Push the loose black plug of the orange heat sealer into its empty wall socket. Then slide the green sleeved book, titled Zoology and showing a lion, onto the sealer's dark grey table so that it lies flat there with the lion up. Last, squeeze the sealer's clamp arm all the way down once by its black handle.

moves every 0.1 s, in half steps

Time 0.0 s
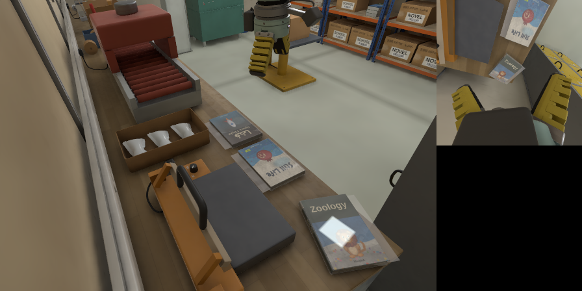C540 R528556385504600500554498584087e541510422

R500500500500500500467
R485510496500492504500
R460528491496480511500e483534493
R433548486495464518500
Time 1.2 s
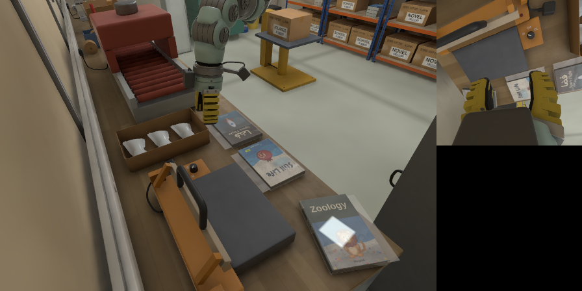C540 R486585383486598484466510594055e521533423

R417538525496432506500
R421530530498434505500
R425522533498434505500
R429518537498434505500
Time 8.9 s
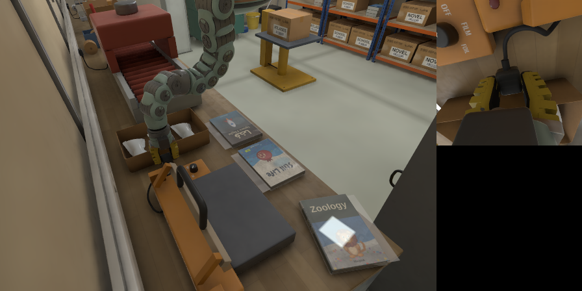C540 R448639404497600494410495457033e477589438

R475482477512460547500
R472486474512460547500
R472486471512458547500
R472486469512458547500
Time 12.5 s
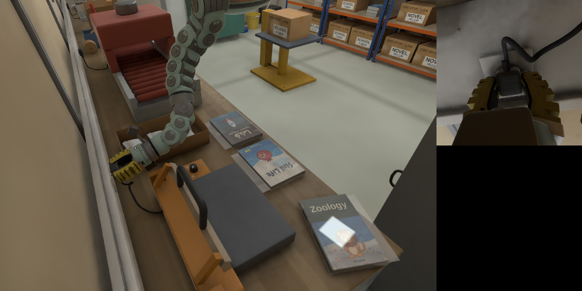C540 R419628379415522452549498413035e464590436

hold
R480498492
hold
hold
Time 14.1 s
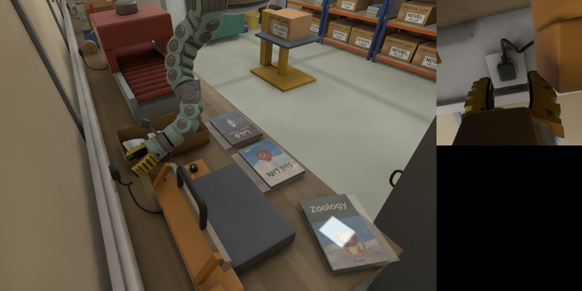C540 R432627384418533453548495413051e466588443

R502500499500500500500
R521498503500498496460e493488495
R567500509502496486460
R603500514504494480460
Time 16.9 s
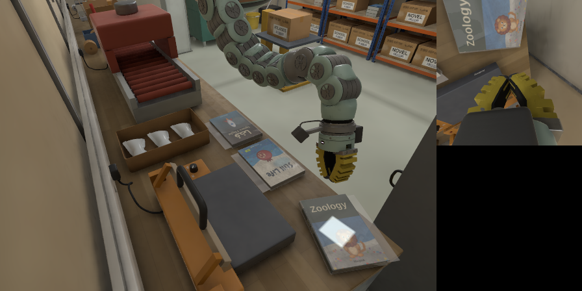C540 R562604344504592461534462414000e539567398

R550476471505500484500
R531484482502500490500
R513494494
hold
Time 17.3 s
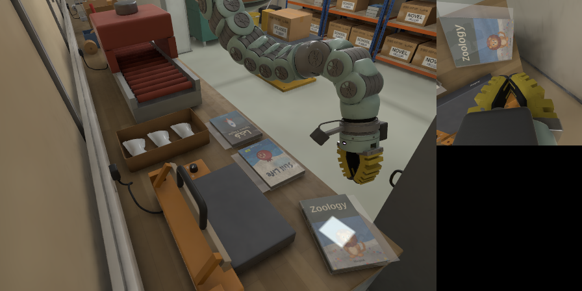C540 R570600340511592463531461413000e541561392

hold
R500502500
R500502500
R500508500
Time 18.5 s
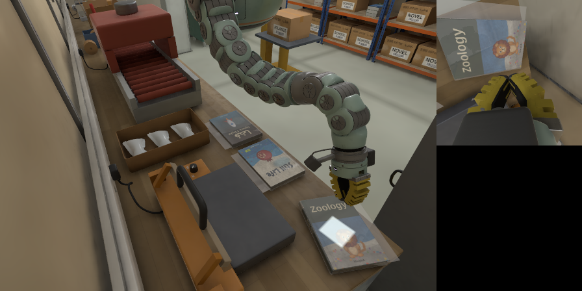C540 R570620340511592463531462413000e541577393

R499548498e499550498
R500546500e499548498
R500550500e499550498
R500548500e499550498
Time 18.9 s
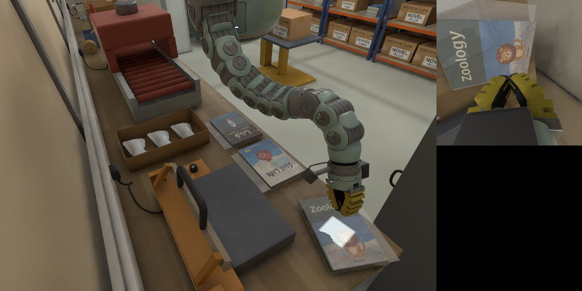C540 R570630340511592463531462413000e541587393

R500548500e499552498
R500548500e499550498
R500544500e499546498
R500530500e502538499
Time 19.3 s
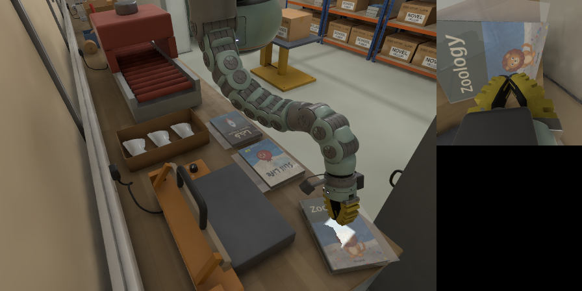C540 R570639340511592463531462413000e541597393

R500516500
hold
hold
hold
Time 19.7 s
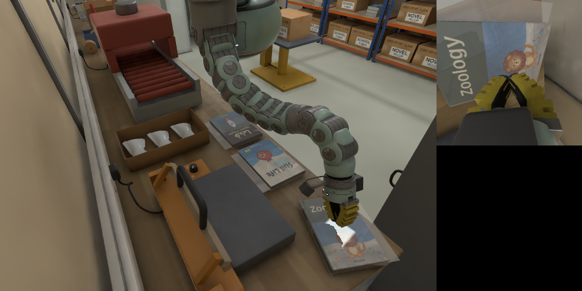C540 R570640340511592463531461413000e541600393

hold
hold
R499504498
R501520493
R503536487
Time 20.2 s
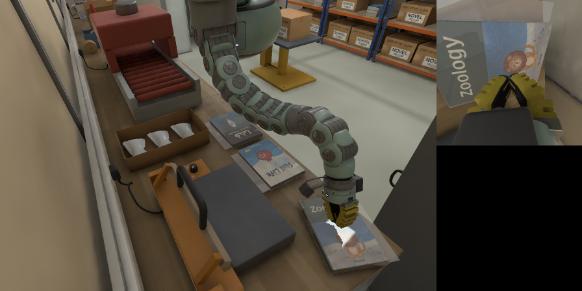C540 R570641339511592463531461413000e541600392

R505544487
R504540489
R502526495
R499518498
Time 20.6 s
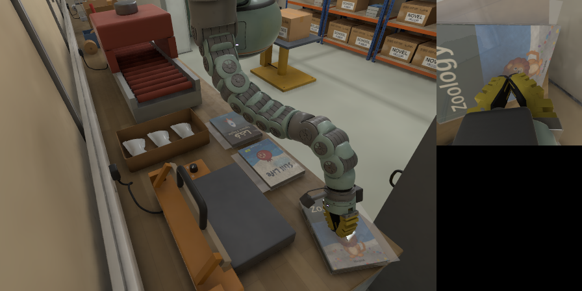C540 R571647337511592463531462413000e540600390

R500514500
R500510504
R506508517
R512508530
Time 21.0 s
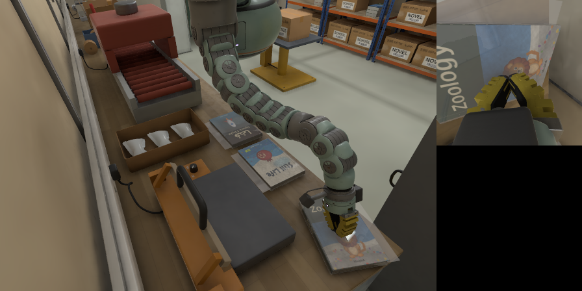C540 R571647337511592463531461413000e540601390

R519510544
R517510548
R515512544
R516510541
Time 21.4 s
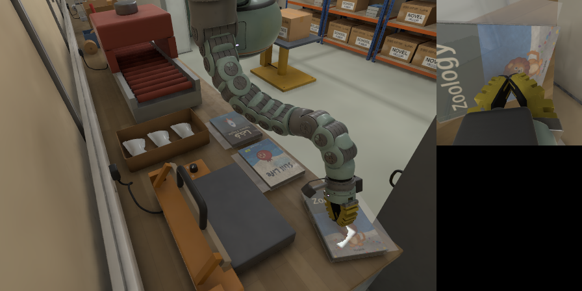C540 R574647345512592463531461413000e543604398

R517510543
R519512548
R517512548
R514512542
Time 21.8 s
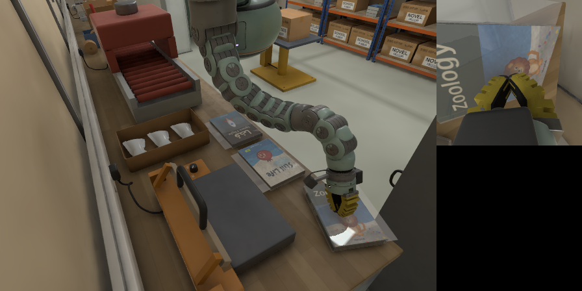C540 R577647352511592462530461413000e545605404

R510512529
R506512517
hold
hold
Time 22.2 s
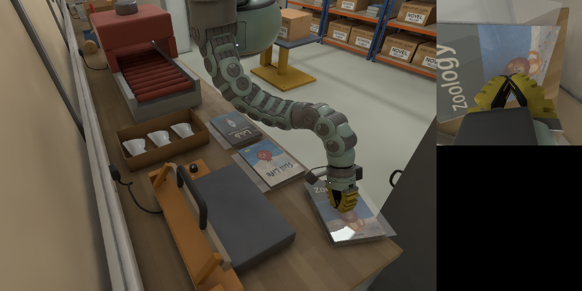C540 R578647354511592462530461413000e546606406

R501496506494504501540
R502488508487508502540
R503476510480514501540
R505468511478516500540
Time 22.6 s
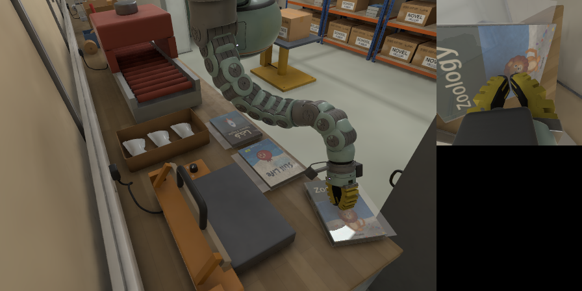C540 R578644356509589455526455415007e548606410

R519458538477516498540
R531450567474514497540
R540450592471516496533
R540464600470516497500
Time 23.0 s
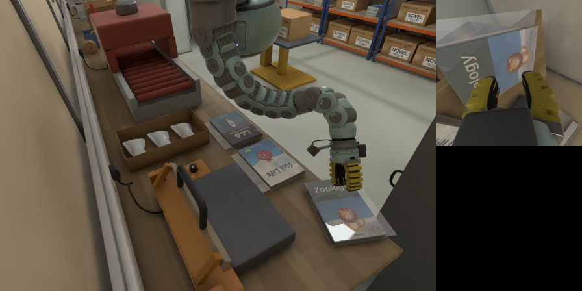C540 R583635367505580440516440422043e552607426

R539488601467518496500
R533514595464516495500
R525544579462514496500
R520562559462512496500
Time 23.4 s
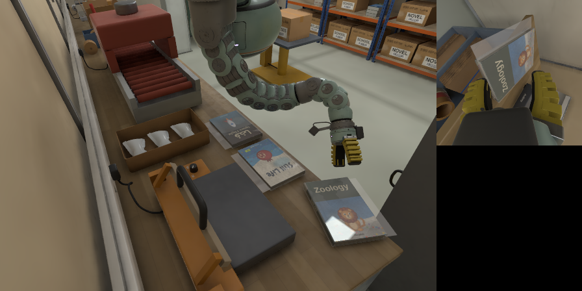C540 R590637386500564423506423437060e554612444

R515570535464510495500
R511568519468506494500
R504562507473504495500
R501550502480504496500
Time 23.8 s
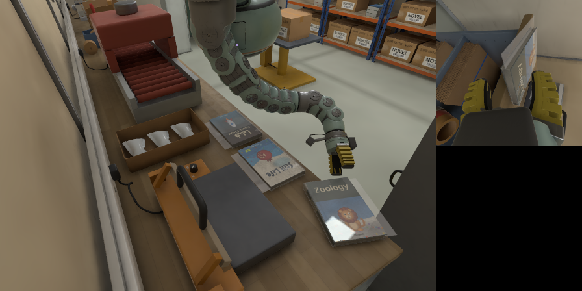C540 R592650391497544410502410456060e555619447

R499530498489502496500
hold
hold
R502500499
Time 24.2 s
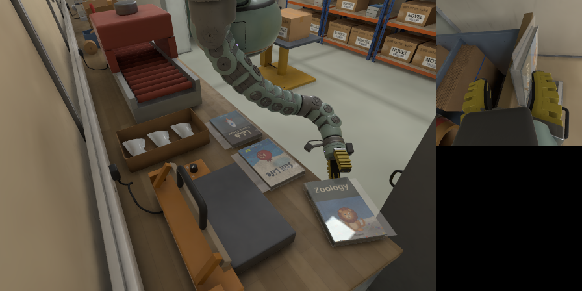C540 R592654391496540408500408460060e556619446

R502500499500500500500
hold
hold
R498502483497502499500
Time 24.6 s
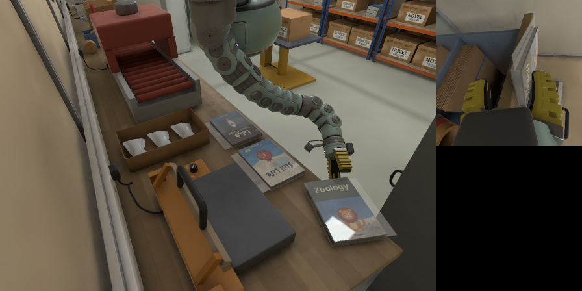C540 R592654391496540408500408460060e556619446

R498502465
R499500453496502500500
R498502454496502500500
R497504457496504500500
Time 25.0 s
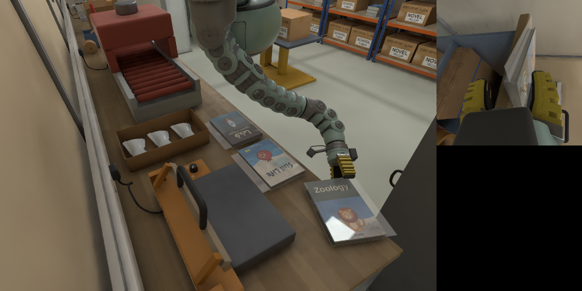C540 R592655383495537407499407463060e558618441

R499502456
R500500460497502499500
R497502466497502499500e528468475
R494500478e524472481
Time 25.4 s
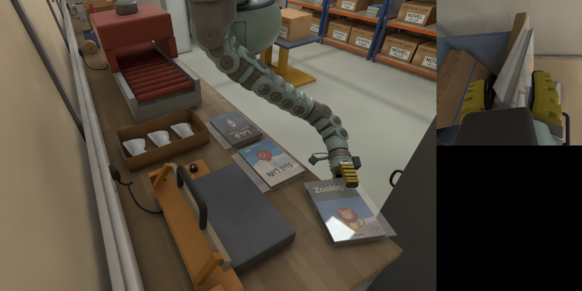C540 R592655375493534406498406466060e563613435

Re513484491
R500502500
R503502501502500499460
R503500501500500500460
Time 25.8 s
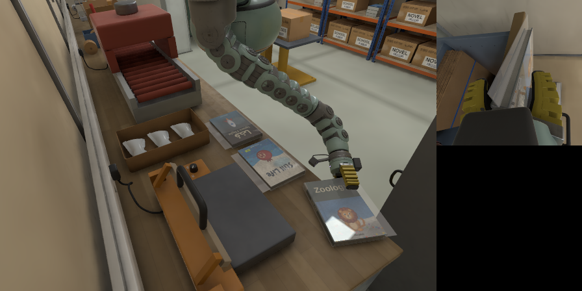C540 R591655374493535406497406466060e565611434

R500500500500500500460
hold
R500500500500500500460
R500500500500500500460
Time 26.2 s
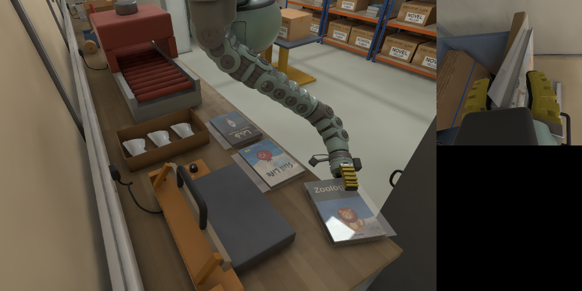C540 R591655374493535406497406466044e564612434

R500500500500500500460
R502498499500500500464
hold
R501506502
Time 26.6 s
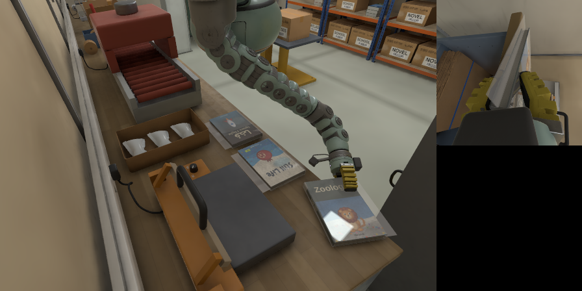C540 R591654374493532406498405468026e564612435

hold
hold
hold
hold
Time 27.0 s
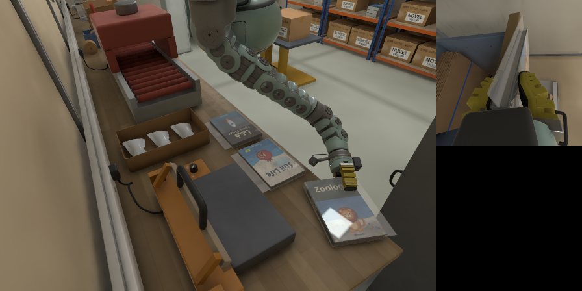C540 R591654374493531405498405469023e564613435

R503508501
R502498499e510474493
R502480499e512454492
R502460499e524420490
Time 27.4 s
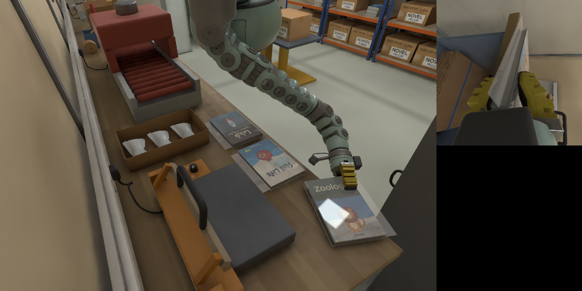C540 R591652374493533406498406467022e565609434

R503444501e530408494
R503442501e523420497
R500450500e506446499
R497464499e483480502
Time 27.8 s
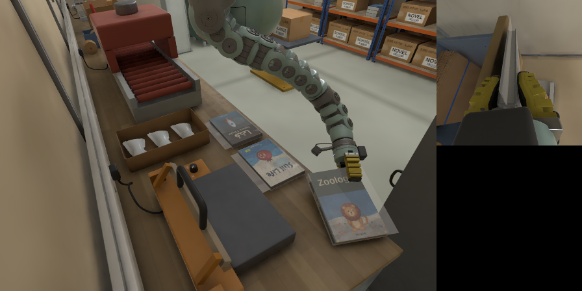C540 R592642374494535406497406465020e569594434

R499480498e470514503
hold
hold
R503496501
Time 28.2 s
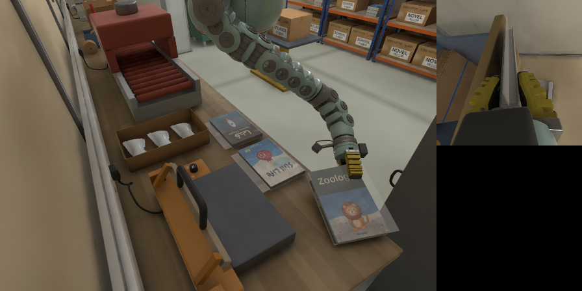C540 R591640374493535407497406465020e565596434

hold
hold
hold
R499496498496500502500
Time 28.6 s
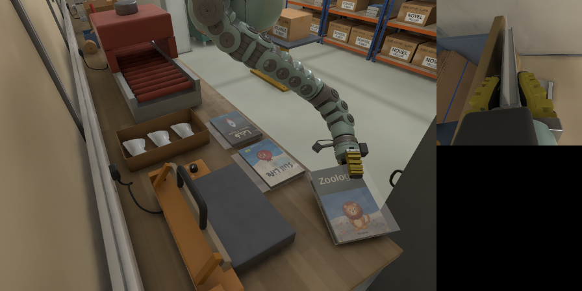C540 R592640374493535407497406465020e565595434

hold
R498494496496500500500
R499492494494500501500e489510501
R498490492494498501500e483518502
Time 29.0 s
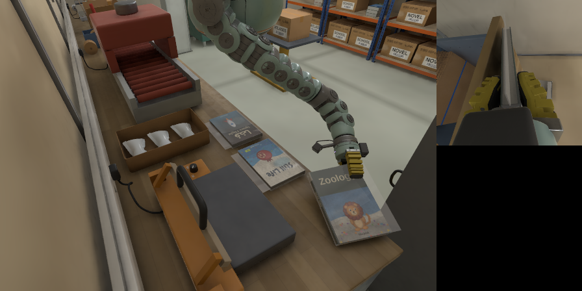C540 R591639373493533406497406467020e564597434

R496488491492498502500e479522503
R491484491490500503500
R489484492490500503500
R488478490489500501500
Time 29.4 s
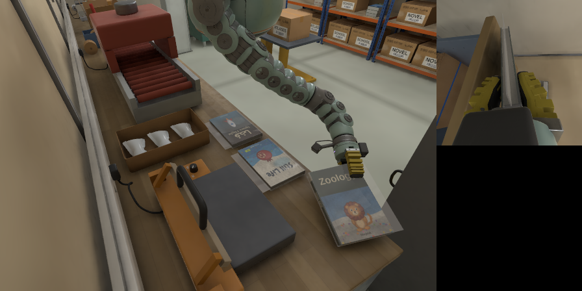C540 R590636372494529405498404471020e560601434

R483476488489500501500
R477474489490502503500
R476472492490502503500
R473472491488502503500
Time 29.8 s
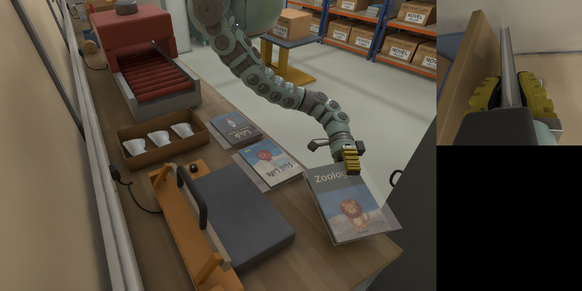C540 R585632370492524403498403476020e554606435

R476470492487500502500
R472470494489502501500
R473470495492502502500
R473472495492502502500
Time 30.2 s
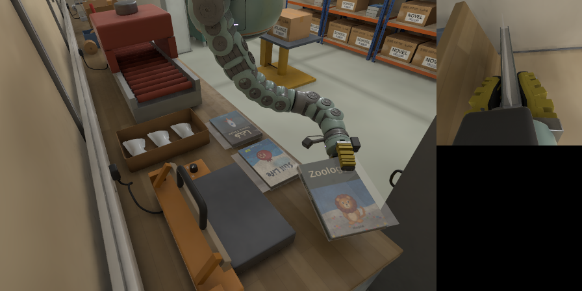C540 R580626369491520402498402480020e547609436

R476476496492502502500
R479478497492502502500
R483484497
R487488497494502501500
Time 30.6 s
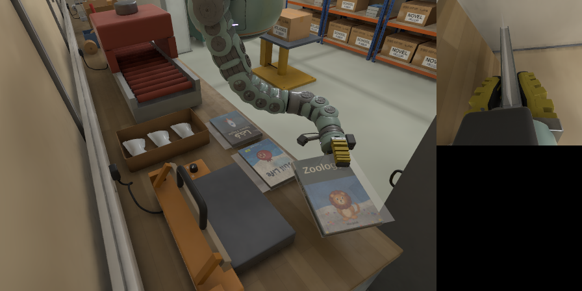C540 R576623369490517402498401483020e543611436

R495492498
R498494501496500502500
R500496500
hold
hold
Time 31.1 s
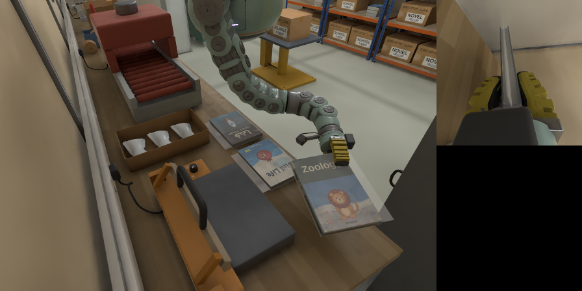C540 R575622369490516402499401484020e542611436

hold
hold
R471494492498498501500
R438488483500496500500
R404486476499496503500
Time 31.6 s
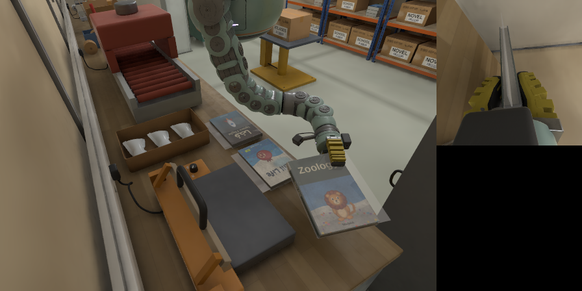C540 R570621367491517402498401483020e536613436

R394486474498494501500
R389490479496494502500
R387498482498496501500
R400510491501498502500
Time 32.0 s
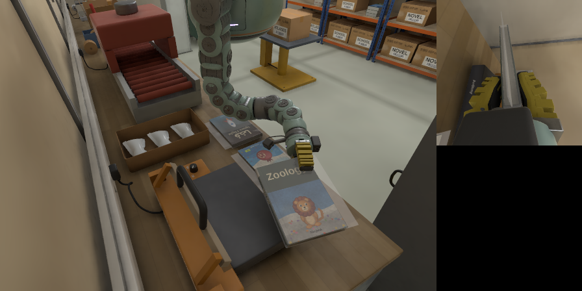C540 R548620363496518402499402482020e515617436

R416518497503500501500
R446532500503500501500
R473544500505500502500
R493550499507500501500
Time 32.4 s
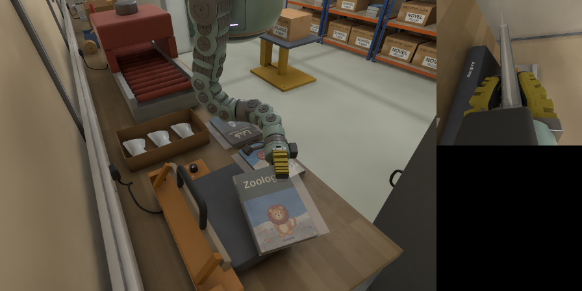C540 R535626363497522402499402478020e504618438

R498550501507500501500
R500550500506500499500
R500550500509500500500
R500548500509500500500
